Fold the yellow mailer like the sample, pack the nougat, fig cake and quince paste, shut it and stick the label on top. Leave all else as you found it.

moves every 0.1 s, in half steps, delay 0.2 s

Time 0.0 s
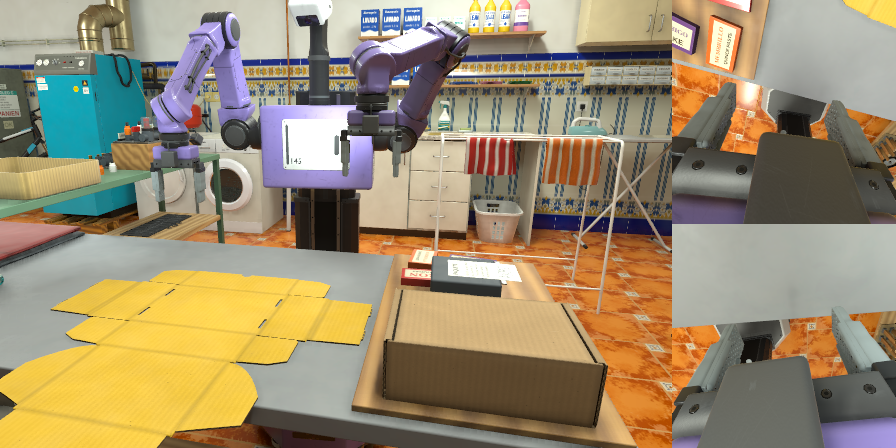C516 R404562519500600500401500512094e420456584 L518541485500600500401500512094e569469549

hold
B505500497
B518500488
B535499477
B548499468
R496506490 B553498466
R496504496 L496504493 B548499469
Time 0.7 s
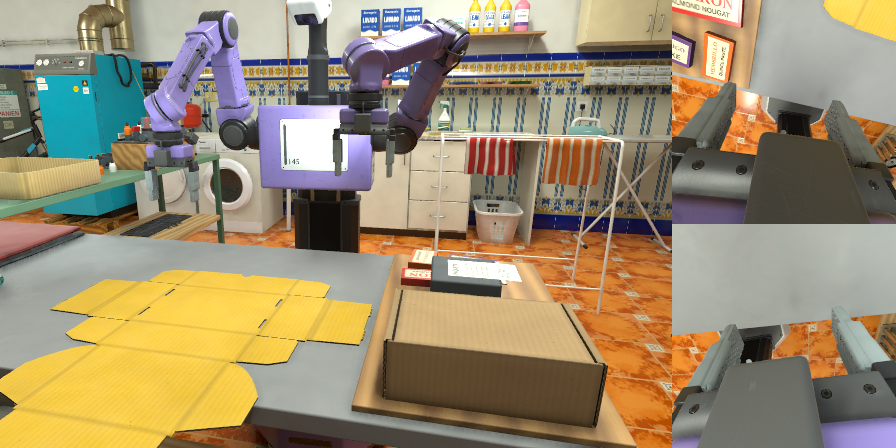C516 R398562513500600499401500517094e417456576 L510541473500600499401500517094e564469534

B534499477
L501494510 B516500490
R504494510
hold
hold
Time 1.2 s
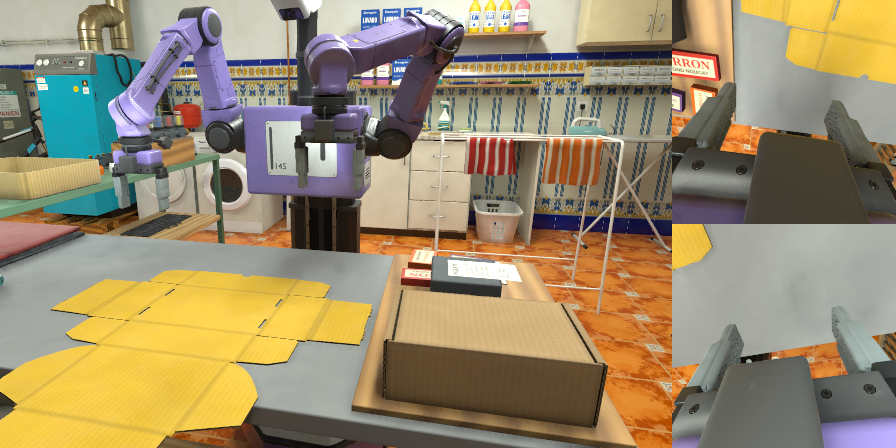C516 R389563504500600500403500523094e413456566 L497542456500600500403500524094e556469514

L500502497
R499502496
hold
hold
R506510486500500500488 L501520499500500500488
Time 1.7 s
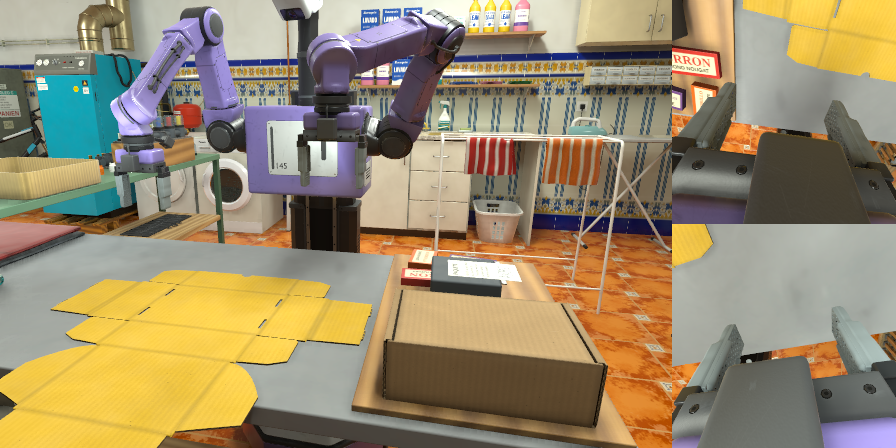C516 R389562504500600500403500523094e413456567 L498541457500600500403500523094e556469515

R512524466500500500463 L501546493500500500464
R520542438 L503582486
R527554417500498500469 L502608482500498500472
R533564403 L503626480e490540453
R536568397500498500477 L503634480500498500477e488546448
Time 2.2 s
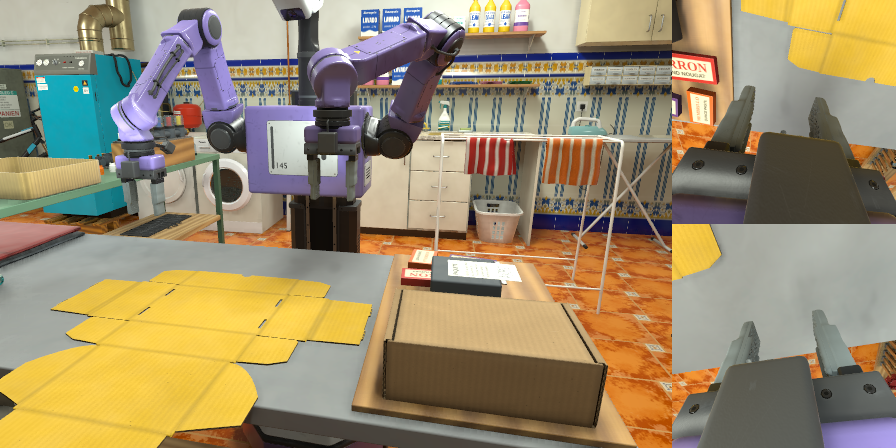C516 R393569494500600500403500523030e412460557 L498555455500600500403500523031e555472511

R537572396 L504636479e486552446
R536572400497498500495 L504634479499498501493e481552449
R529576424497498500500 L504622484e479550453
R517576452 L501606490e480544463
R507564479 L500578497e483534472
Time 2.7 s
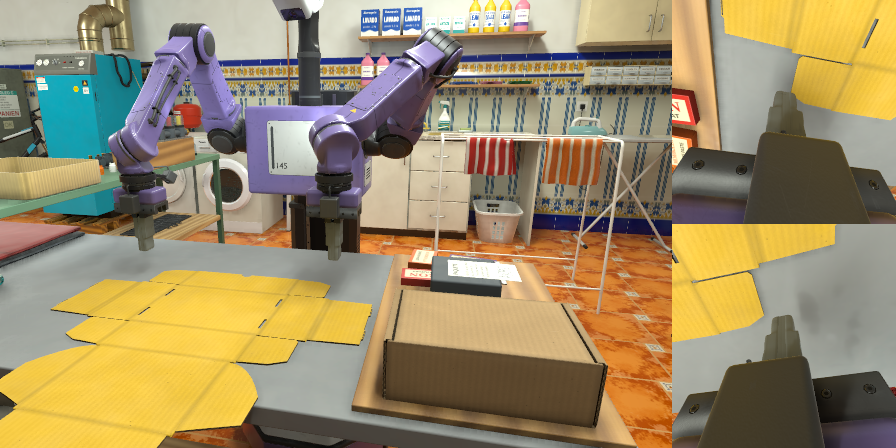C516 R399583475500600500402500522000e413473537 L499581451500600500402500522000e551482500

R501550493 L500558500e487526482
R499532499 L500536500e493518487
R500522500 L500524500
R501514501 L500514500
hold
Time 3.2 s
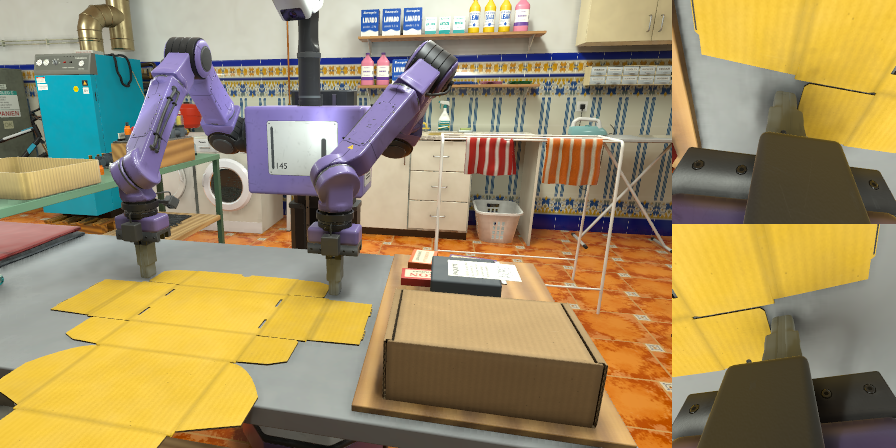C516 R400593472500600500402500521000e413479531 L499593450500600500402500522000e549488496

hold
hold
R510502499 L490502501
R518498499 L482496507
R517496509 L477496517
R505496525 L481496530
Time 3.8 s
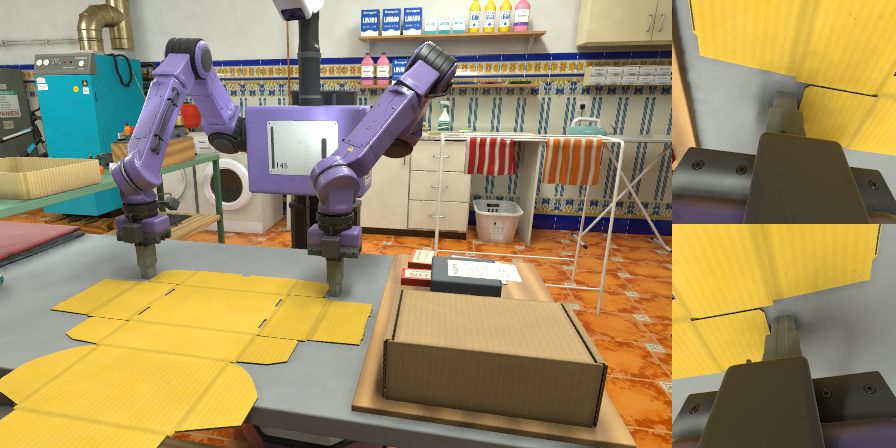C516 R401593472500600500402500521000e413479531 L498593451500600500402500522000e548488495

R494496548 L481496547500502500500
R491498565 L478496564
R488498573500502497500 L475496572
R487500578 L474498576e493472518
R488500579501502499500 L474498576500502503500
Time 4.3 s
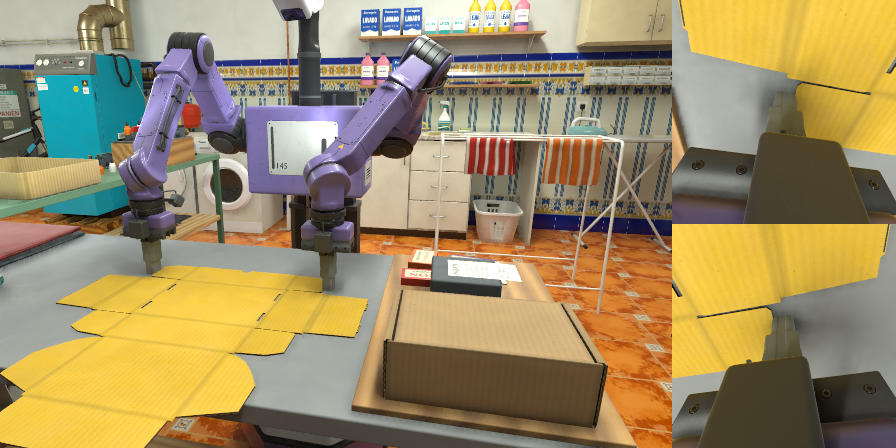C516 R400593482499600500402499522000e413474535 L495593460501600499403501522000e545483498

R488500579 L475498578
R488498579501502499500 L477498576
R488498576 L475498575
R490500566 L478498564
R493500552 L481498549
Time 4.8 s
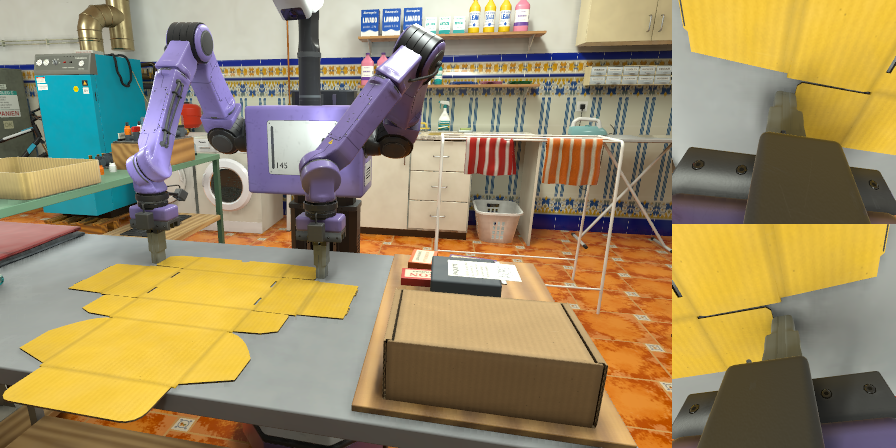C516 R396593498499600500403499523000e411468543 L491593475501600499403501523000e542477503

R500500531 L487500530
R503500514 L491500514
hold
L494498503
L493498501500502503500
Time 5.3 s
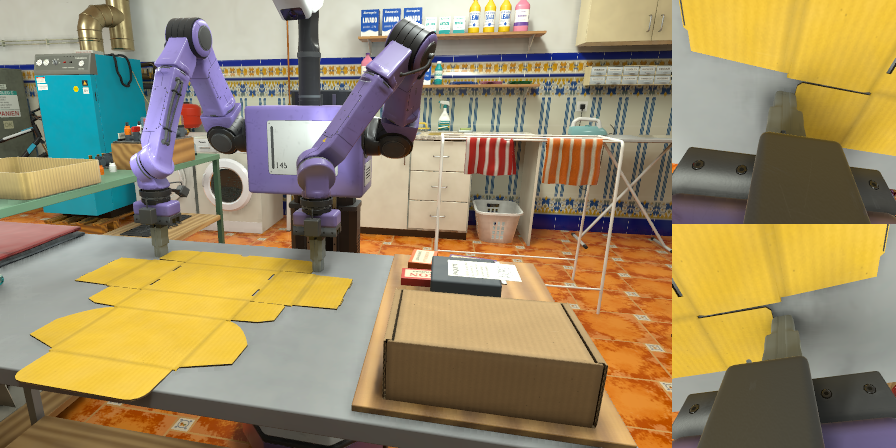C516 R395593505499600500403499524000e410466546 L490593482501600499403501523000e540475505

hold
hold
R507498499
R509496497 L492492500
R513476496 L489474500
R517454494 L483450503e524486516
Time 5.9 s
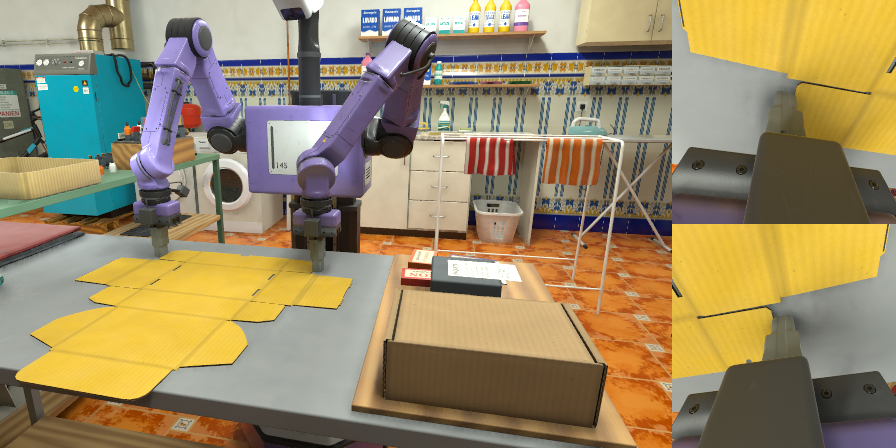C516 R395593505499600500403499524000e410466546 L490593482501600499403502524000e540475505

R530436493 L469434505
R535436493 L465434510
R508468500 L491468503
R472512505 L527510493
R456554510 L541554488
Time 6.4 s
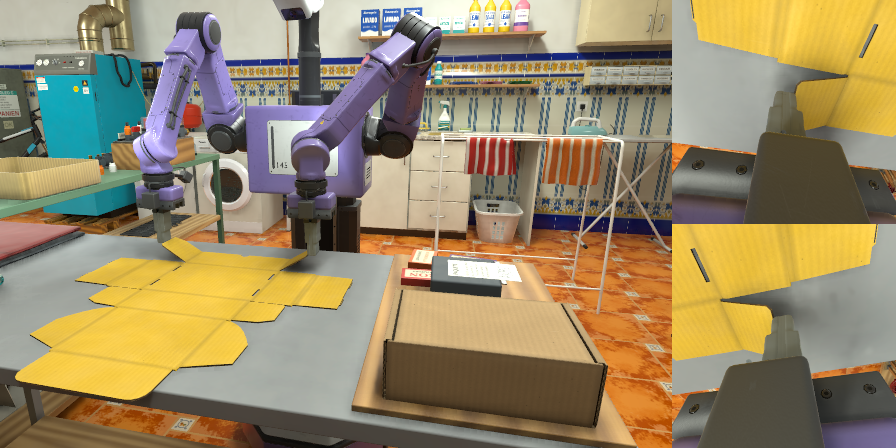C516 R398582504499600500403499524000e415461553 L486582483501600499403501524000e543471509

R469572505 L530570490501500501500e497528472
R496558501 L504558499e482526473
R514530497499500499500 L487528504500500503500
R521496496496500487500 L482496504503500514500
R523476497492500474500 L480476506505500525500
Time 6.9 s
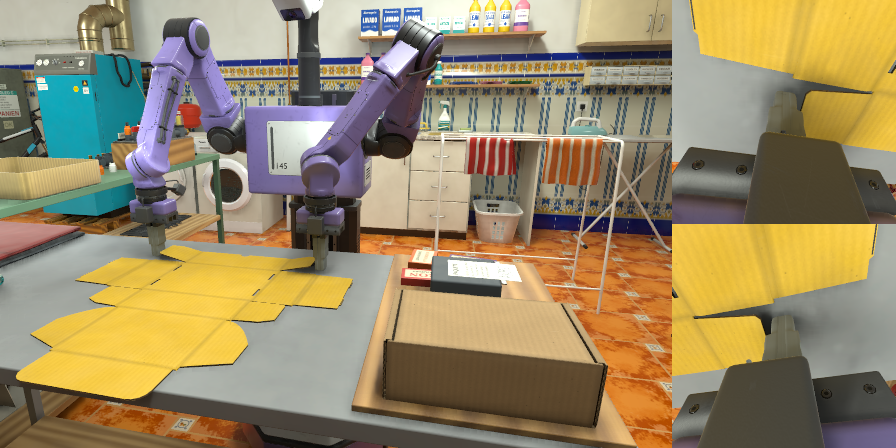C516 R394593505500600500403500524000e408466546 L491593481500600500403500524000e542476505

R524458496490500462500 L476458507510500538500
R533446493490500459500 L466446508510500541500
R548442489493500470500 L450440512508500531500
R565444483 L436444515
R584458479500500500500 L418458519500500500500e443482500
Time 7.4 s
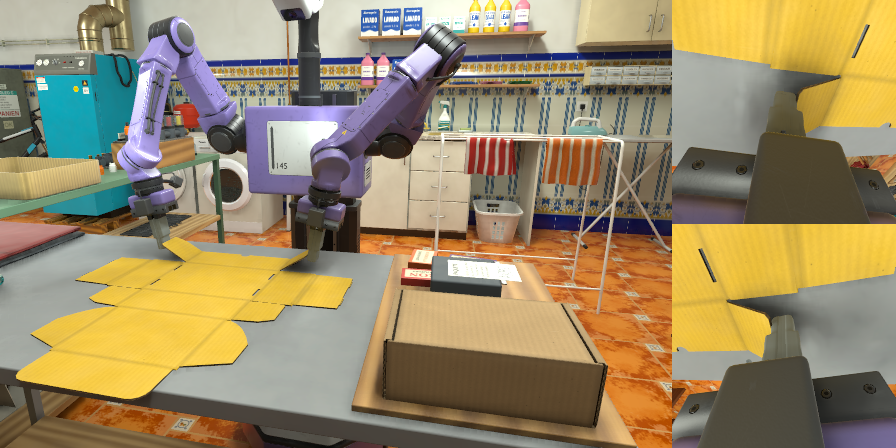C516 R400585504523597494406523523000e394465558 L485585483477597506406476523000e558479505

R593478478503500509500 L407480522497500491500e405480495
R596510478503500509500 L402510523496500490500e390494488
R589538479 L409538522e394510484
R571558483 L428558518
R551564486 L448564512
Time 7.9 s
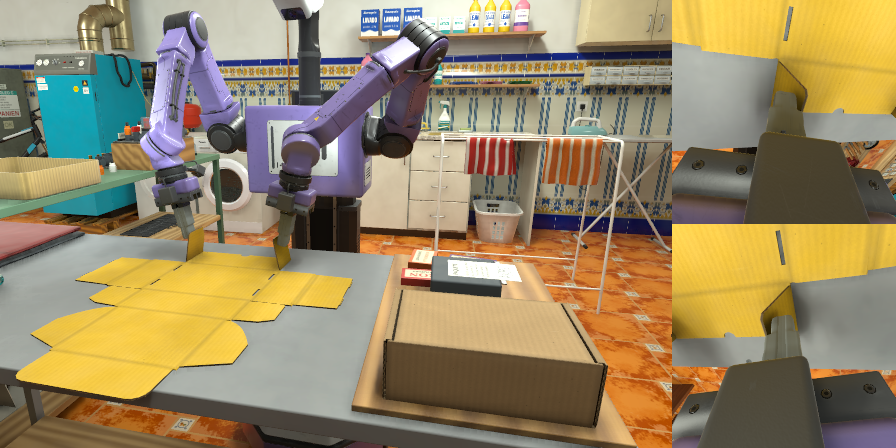C516 R418582499520598495405520523000e407462554 L466582487480598504405480524000e541476504

R528552492 L470552507
R514530497 L487530501
R503486500500500503500 L499486499500500497500
R496446499500500506500 L504446496500500494500
R486412489501500510500 L509412483499500490500
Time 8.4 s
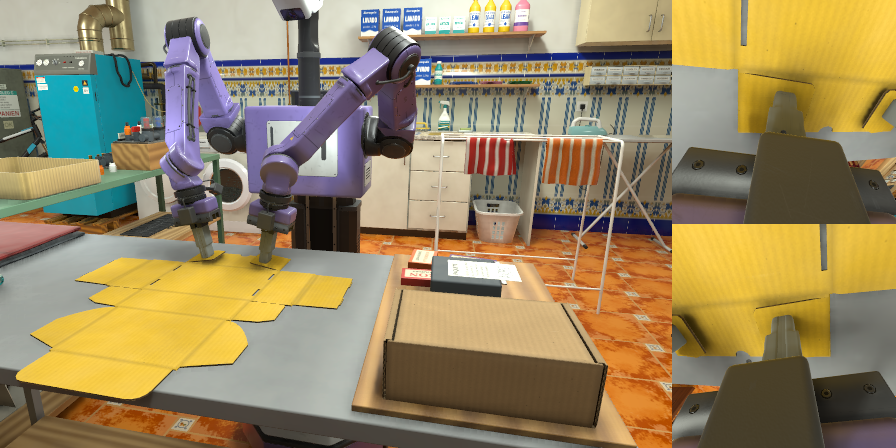C516 R425590497520598495405520523000e409466546 L459590489480598505405480524000e531480502

R472400477503500511500 L516400468497500489500
R448424453504500513500 L526424435496500487500e528488509
R425460430504500513500 L535460404497500489500e523512486
R410496415503500511500 L542496383497500489500e514532469
R404512406504500510500 L545512372499500490500e506540463
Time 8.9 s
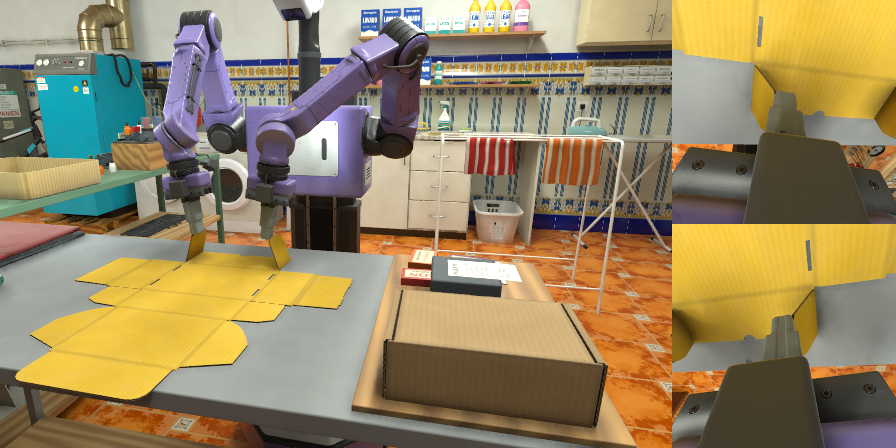C516 R418574491512599497404512523000e414462553 L463574480488599502404488524000e536476505

R403518407503500509500 L546518373499500490500e500544463
R403516410501500510500 L545516377497500491500e497548463
R403518410501500510500 L546516379496500490500e493552465
R404518409501500510500 L545518377496500490500
R406526407500500508500 L545524377497500491500
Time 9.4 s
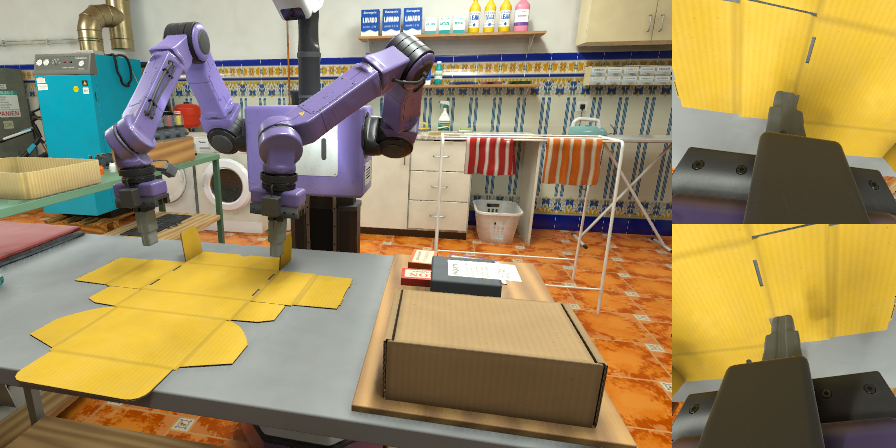C516 R397576472505600499403505524000e408472539 L472577454495600502403494524000e537485497

R413536412500500508500 L539534383497500491500
R434558430 L526556410
R459578453 L512576441
R482578476 L504578470
R494562489 L497562489
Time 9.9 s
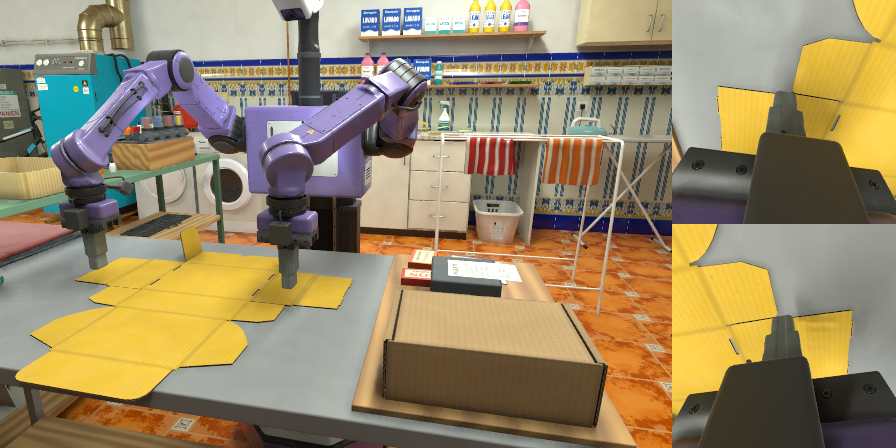C516 R381585456501600501403500524000e402490526 L479585432500600501403500524000e531500490

R511534494 L489534500
R521514496499500501500 L480512506
R521502496 L480500506
hold
hold
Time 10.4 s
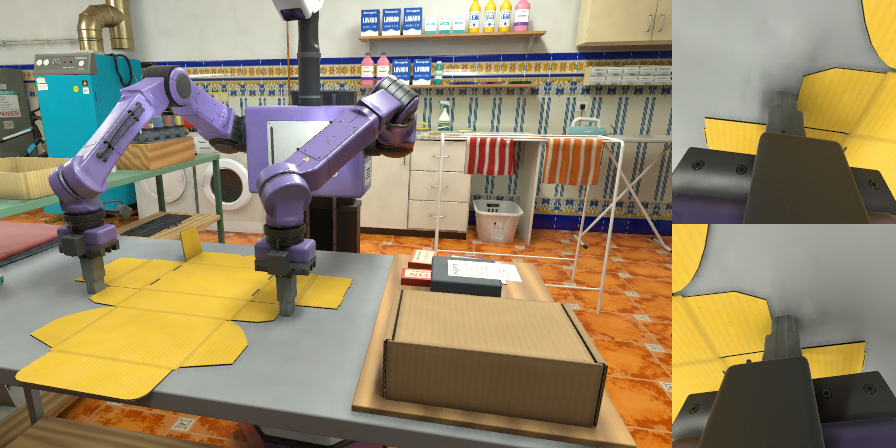C516 R382593454499600500403499524000e402495523 L477593430501600500403501524000e528505488

hold
R509498497 L494498503
R509494497 L493492501
R513474496 L490474504e507490501
R518452496 L483452506e506480506
R533434493 L470434510e497474508
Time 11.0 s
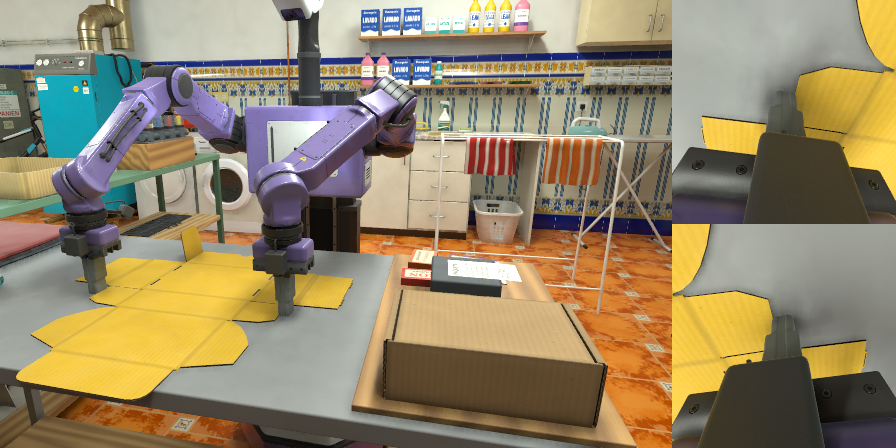C516 R382593454499600500403499524000e403494523 L477593430501600500403501524000e528504489

R538436493 L465434510e489476511
R510468499 L491468503e503486506
R472512505 L525512495e524500496
R456556510 L541554490
R469572505 L530572493
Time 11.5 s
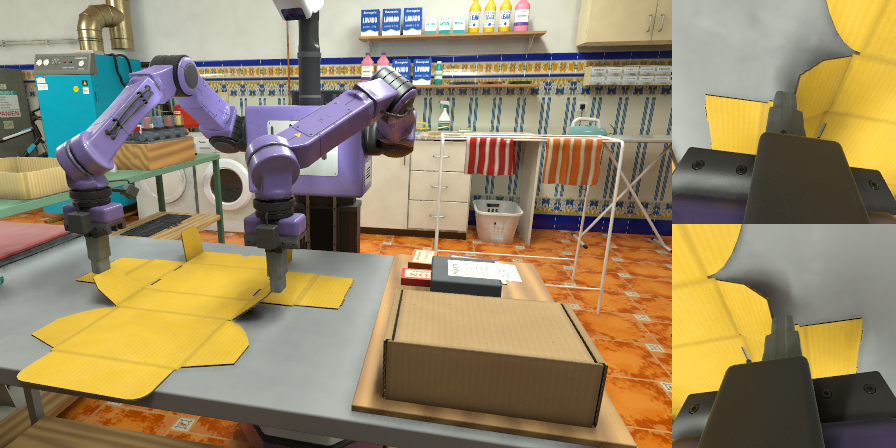C516 R386582453499600500403499524000e404490525 L475582431501600500403501524000e528500490

R499558501 L503558500
R513530499499500499500 L489530503500500503500
R518498496496500487500 L482496504503500514500
R520476497493500473500 L480476506505500525500
R523458494490500462500 L476458507508500537500
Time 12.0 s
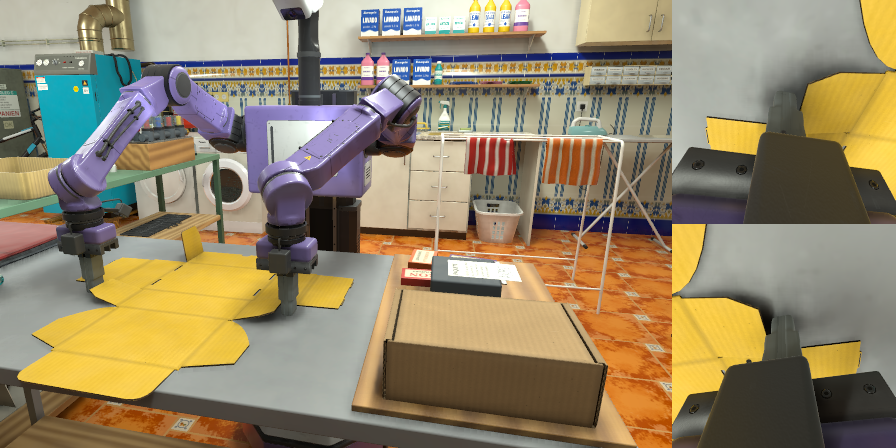C516 R383593454502600500403501524000e401494523 L477593430498600501403498524000e529505488

R534446492490500459500 L466446508510500541500
R550440488492500469500 L450440512507500533500
R567442485496500484500 L435442517504500516500
R584456479500500500500 L416456521500500500500e448492507
R595478479503500509500 L405478523499500490500e419504509
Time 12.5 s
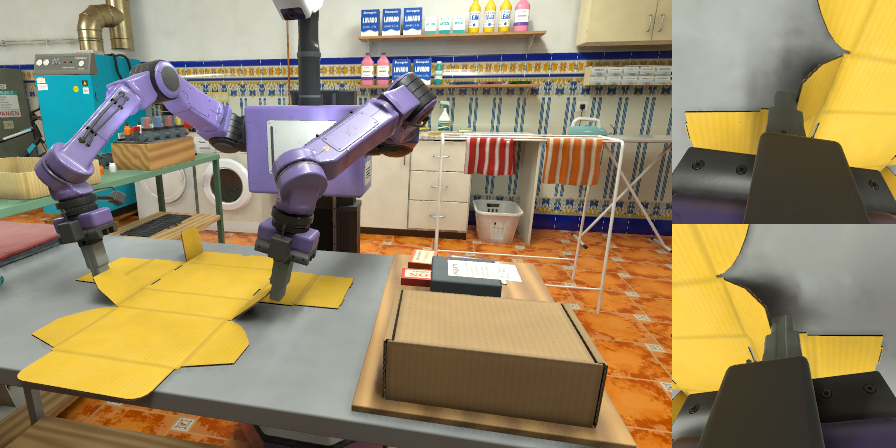C516 R389584452524597494406525523000e394491528 L471584432476597506406475523000e537502488

R596510478503500509500 L404510522e414522507
R589538479503498506500 L411540521499502493500e418538505
R569560482501486501500 L428558515499514499500
R551566486500472500500 L448564510500528500500
R528552489500460500500 L469552503499540501500
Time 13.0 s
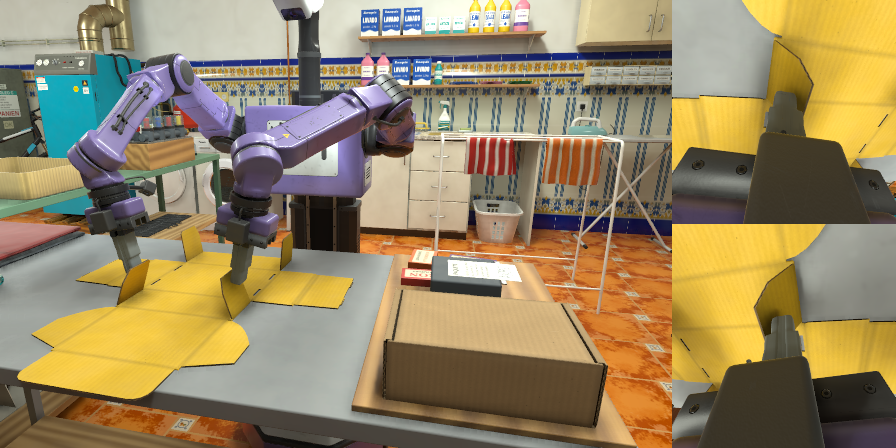C516 R408583448520598495405521523000e405491523 L452583437480598505405479524000e520507489

R513528493500456500500 L486530500500542500500
R503482500499460501500 L500484500499540499500
R494442508499464504500 L508438503497536497500
R490406515497464506500 L514404509494538497500
R487396527496462507500 L515394516492540497500
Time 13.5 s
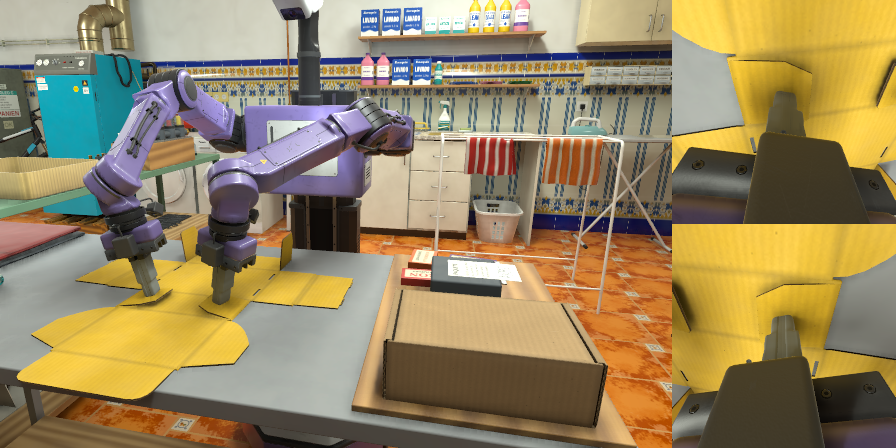C516 R413589446520598501402520496000e405496521 L447589437483598510415480549000e515514490

R487412547491460508500 L511420528483540500500
R490442566487458510500 L503456540477538503500e552432507
R492468583484458510500 L498486549473536507500
R494478590482460510500 L494498554470536510510
R494484596482460510500e491422588 L491500554470536510506
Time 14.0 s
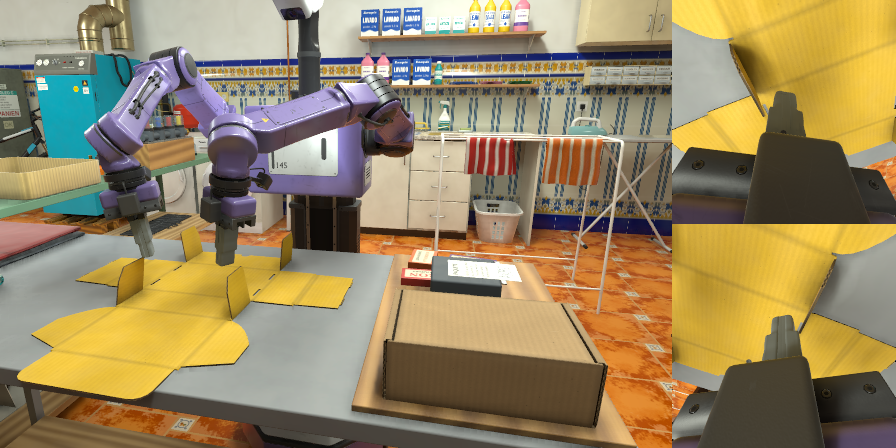C516 R410571456513599499407512464000e404480532 L449573443485599502434488574000e523500491

R495486600483460508500e490430589 L486504554472536511523
R502492610487458504500 L471508554479538513500
R511496619494456500500 L456512555484540515537
R518502626501456499500 L442518555490542515500
R522506630507458496500 L433520555493544516526
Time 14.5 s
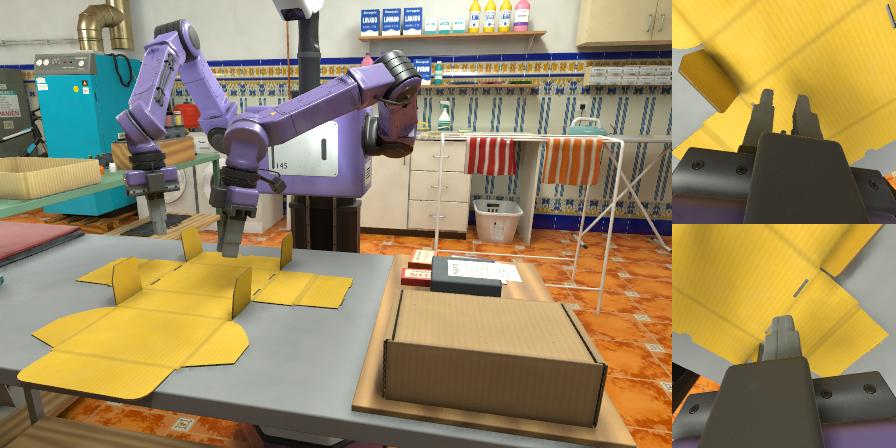C516 R410568478510599490422502437000e400465551 L445574455474596489457499590050e531492493

R523508632509458494500 L430520555496544516500
R523508632509458494500 L430520555496544516518e486542483
R522510627509458494500 L432524550497544517500
R522518619511458494500e440512562 L436530546498544516500
R516540588511458494500e432528519 L446540534500546514500
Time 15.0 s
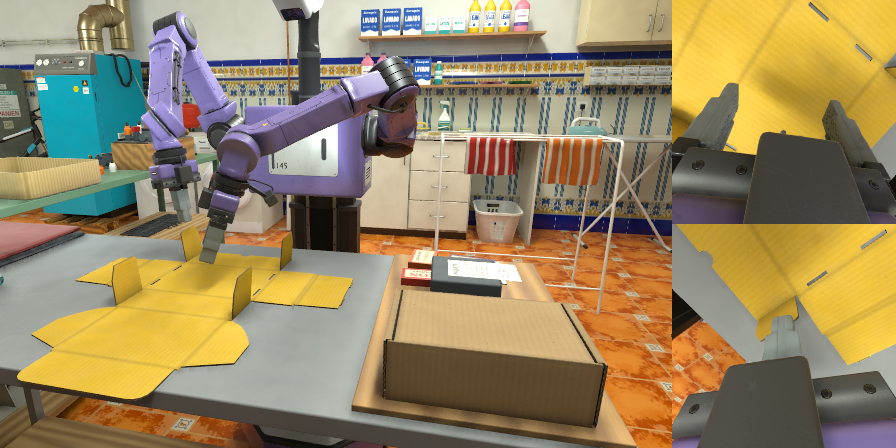C516 R415570505515599497446506416000e393461569 L431578466462592496489500599094e528499491

R508562554510458496500e439538476 L455546525500544511500
R501572521509462497500e461536443 L463548514501540510500
R501566507507468499500e479532439 L472542508500532508500
R501542501504480499500e489522458 L484526504500520506500
L493510504500510503500
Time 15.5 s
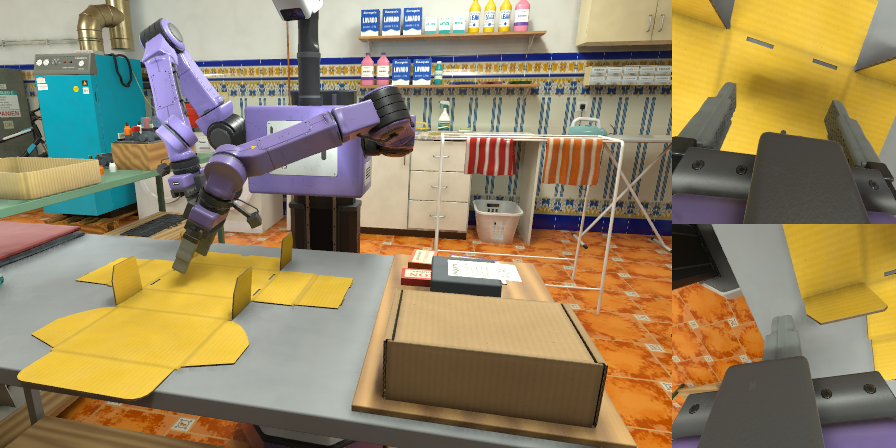C516 R417580517517598508470513405000e383467566 L421586472455589508517500599094e523513487

hold
hold
hold
R500500497 L501506501
R501500496 L500512503
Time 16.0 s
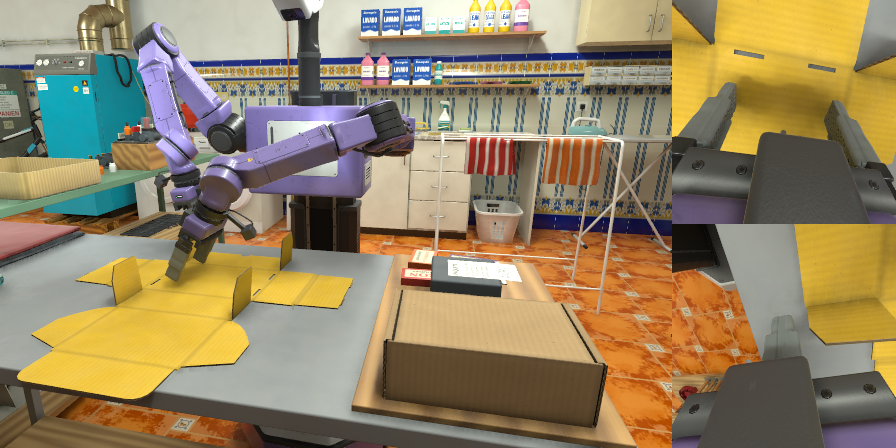C516 R417584517517598510476514404000e382468563 L420589472454588511524500597094e523516487

R500500492 L501518504
R497500489 L500520503
R496500484 L501520499
R496498484 L500520500
R496486482507500499500 L500520500
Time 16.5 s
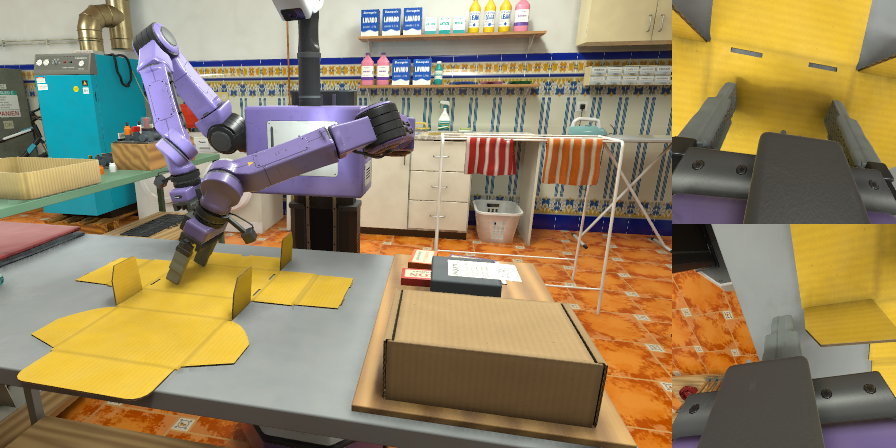C516 R417584516517598510476514404000e382469562 L420591473454588511524500597094e523517487

R495474475514500497500
R490462462520500494500
R489456452518500496500
R485458436513500496500
R482466425
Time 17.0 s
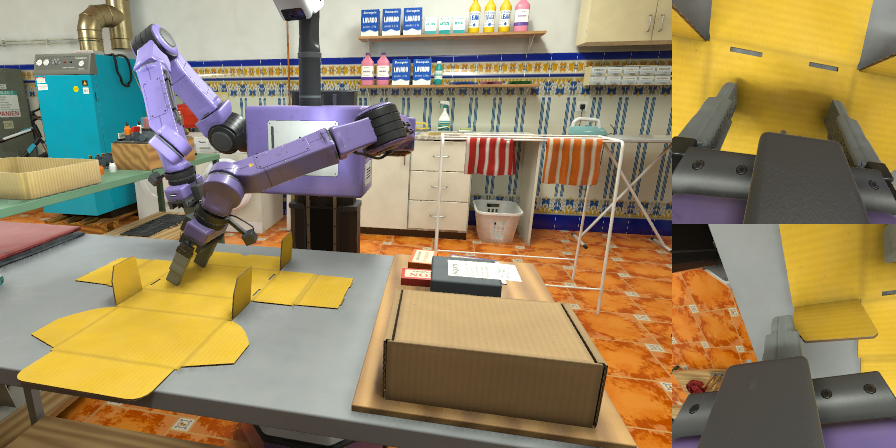C516 R416579512519597518477522405000e382471559 L420591473453588511524500597094e522517487

R479478416
R479492414496500501500 L500520500
R479508416491500503500
R479522422487500504500
R483530438486500503500
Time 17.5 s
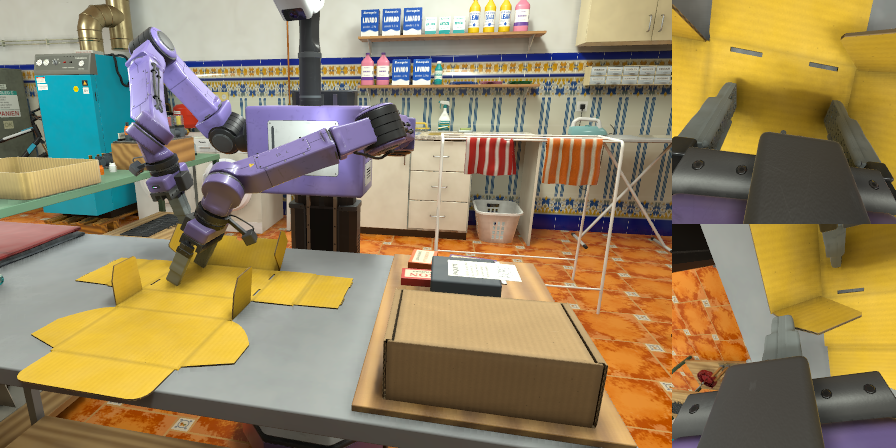C516 R413571497520596522477526406000e383474552 L420591473453588511524500597094e522517487

R486526455484502504500
R489502460482500504500
R486478452477500506500
R479472419476500507500
R472480387477500506500
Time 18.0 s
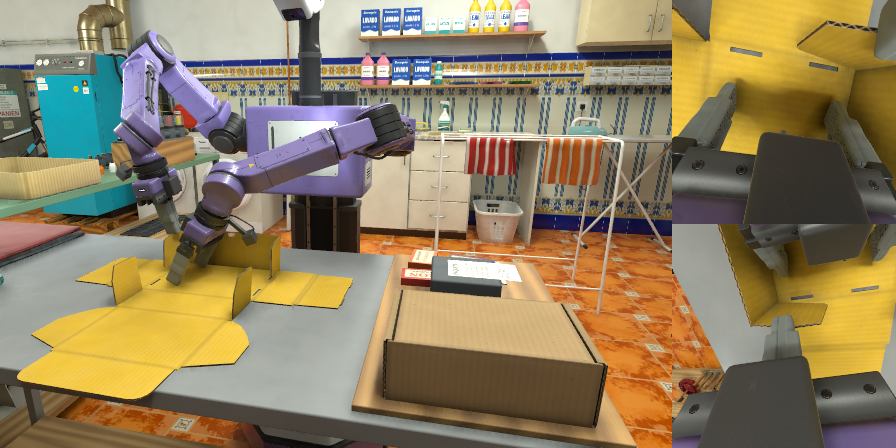C516 R410573486517598511477515404000e384475549 L420591473453588511524500597094e523517487

R467498367480500506500
R464504358479500504500
R464506358477500506500
R464506358477500506500
R467508358477500506500
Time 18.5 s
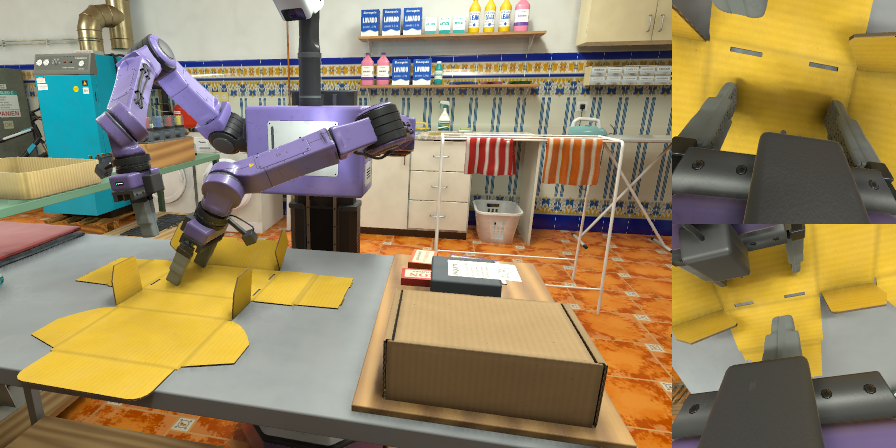C516 R404569462513599496476499403000e387482539 L420591473453588511524500597094e523517487

R468516365477500506500
R477548394479500504500
R483576432482500504500
R494582477
R499560507490502501500
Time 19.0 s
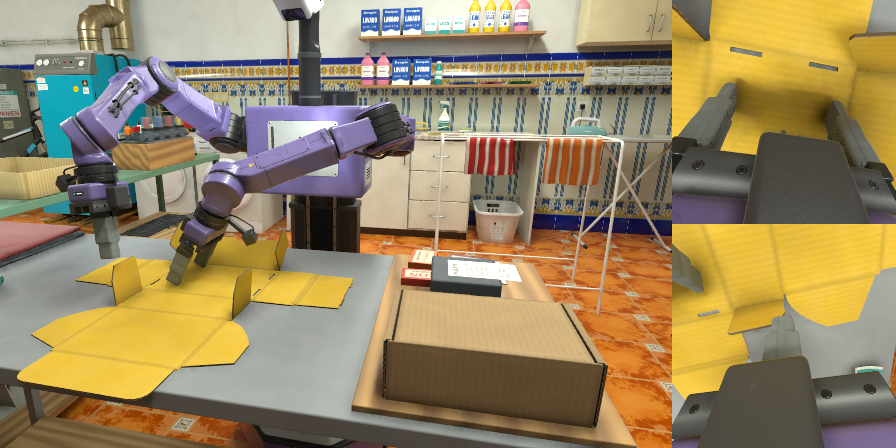C516 R397575435510598480477483404000e392497526 L420591473453588511524500597094e523517487

R503522523482502504500
R504490527472500505500
R508470534465500510500
R511464545465498510500
R514462557469500508500
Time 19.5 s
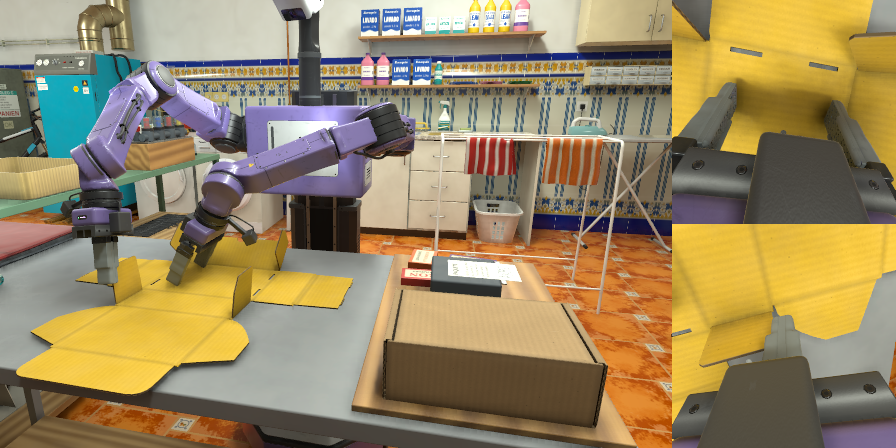C516 R398579438506593464477466409000e390489531 L420591473453588511524500597094e523517487

R514468565475498505500
R515476572
R516488576
R516502576
R516514574
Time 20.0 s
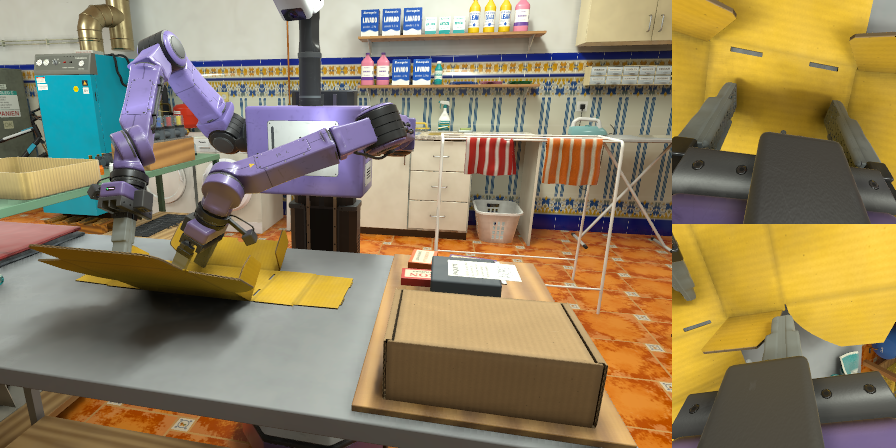C516 R401571450502585447480448417000e395472544 L420591473453588511524500597094e522517487

R514524565
R510528552
R504526533
hold
hold
